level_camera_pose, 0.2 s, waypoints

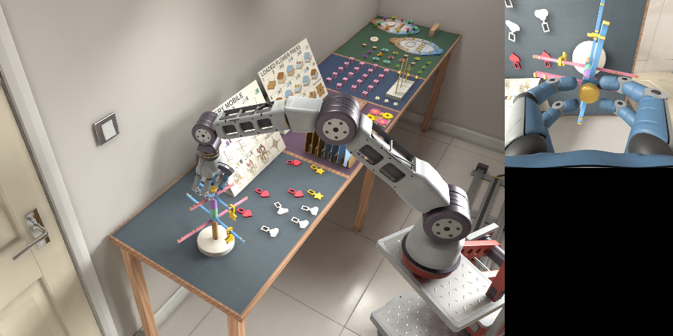R -127 1013 1083, 0 100 0, -56 0 -83, 29, tips 19 -22 131, 18 22 131, -18 22 130, -18 -23 131. Base. Camera 2047, 0 64 76, 100 0 0
R468753521500600500444500417029t500500500i500500500m500500500r500500500 B500500500

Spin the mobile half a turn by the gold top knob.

R468757521500600500444500417029r500501499
